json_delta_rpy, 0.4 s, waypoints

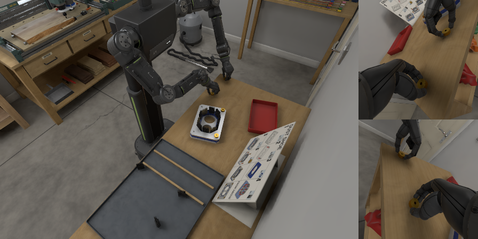R 345 194 869, 0 0 -100, 71 71 0, 21, tips 12 22 104, 20 57 105, 5 55 105, -9 36 47, -18 35 43. L 342 374 868, 0 0 -100, -86 50 0, 21, tips 12 -22 104, 19 -56 106, 5 -54 105, -9 -36 47, -18 -35 42. Base. Camera 823 -736 1873, -41 48 -78, 80 59 -5

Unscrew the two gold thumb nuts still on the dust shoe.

{"right": {"position": {"x": 4.4, "y": -7.4, "z": 42.2}, "grip": 0.45, "thumb": {"thumb_x": 0.0, "thumb_y": -7.3, "thumb_z": 0.0}, "index": {"index_x": 0.0, "index_y": 6.5, "index_z": 0.0}, "middle": {"middle_x": 0.0, "middle_y": 7.6, "middle_z": 0.0}, "ring": {"ring_x": 0.0, "ring_y": -1.1, "ring_z": 4.1}, "little": {"little_x": 0.3, "little_y": -1.2, "little_z": 3.7}}, "left": {"position": {"x": 4.8, "y": -10.7, "z": 28.7}, "rotation": {"roll": 0.0, "pitch": 0.0, "yaw": -3.6}, "grip": 0.41, "thumb": {"thumb_x": 0.0, "thumb_y": 5.6, "thumb_z": 0.0}, "index": {"index_x": 0.2, "index_y": -5.9, "index_z": 0.0}, "middle": {"middle_x": 0.0, "middle_y": -8.1, "middle_z": 0.0}, "ring": {"ring_x": 0.1, "ring_y": 2.1, "ring_z": 5.0}, "little": {"little_x": 0.9, "little_y": 2.3, "little_z": 4.2}}, "base": {"forward": 0.0, "left": -0.1, "turn_left": 0.0}}
